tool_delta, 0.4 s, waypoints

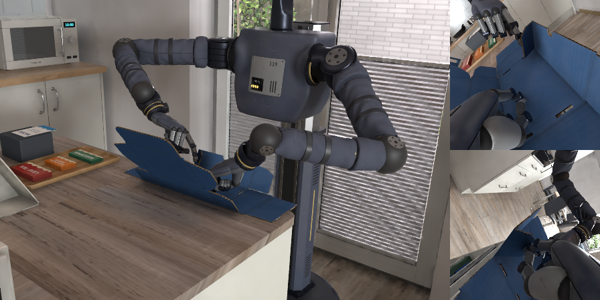R -136 459 1272, -2 91 -42, 93 -14 -34, 0, tips 33 78 94, 28 109 122, 5 40 64, -10 37 58, -22 38 55. L 15 503 1099, -5 100 4, 79 7 -60, 0, tips 33 -78 95, 29 -110 121, 5 -40 64, -10 -38 58, -22 -38 54. Base. Camera 1379, 1 32 95, 100 -2 0

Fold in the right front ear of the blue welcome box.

R508515507500500500500i500502499m500500501r500500500l500500500 L500505514493500500500t501501501i496517505m500500500r500500500l500500500 B500500500
